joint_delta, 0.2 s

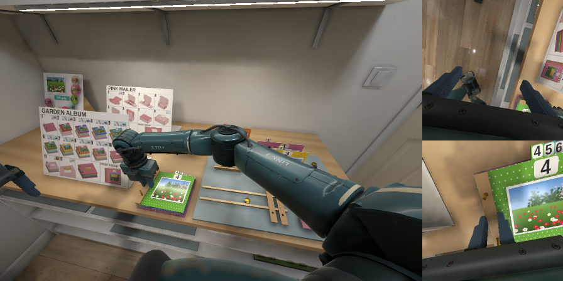R joints 80 -9 -93 53 -98 83 -87, 509 88 44, 1 -1 -100, -51 -86 0, 19. L joints 134 69 -123 124 -83 92 110, 375 325 220, 10 15 -98, 86 -51 1, 108. Torso joints 369. Base. Camera 111 -30 511, 75 -27 -61, -34 -94 0

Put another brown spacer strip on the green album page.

R500500500500500500500510
